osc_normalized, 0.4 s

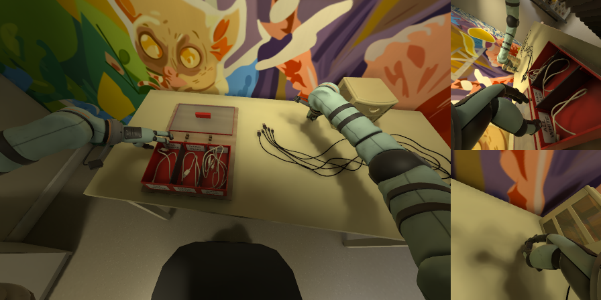R 681 -357 14, -8 10 -99, 65 -75 -13, 0, tips 27 65 79, 25 91 102, 5 34 54. L 468 235 128, 33 -5 -94, -24 96 -13, 47, tips 17 -20 105, 18 -73 106, 3 -86 105. Base. Head 2 44. Camera 186 4 532, 55 2 -84, 3 -100 -1

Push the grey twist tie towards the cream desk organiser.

[0.060, -0.117, 0.003, -0.005, 0.006, 0.373, 1.00, 0.000, 0.000, 0.000, -0.001, 0.010, -0.001, 0.000, 0.000, 0.000, 0.000, 0.000, 0.000, 0.000, 0.000, 0.000, -0.15, 0.000, 0.000, 0.000, 0.000, 0.000, 0.000, 0.000, 0.000, 0.000, 0.000, 0.000, 0.000, 0.000, 0.000]
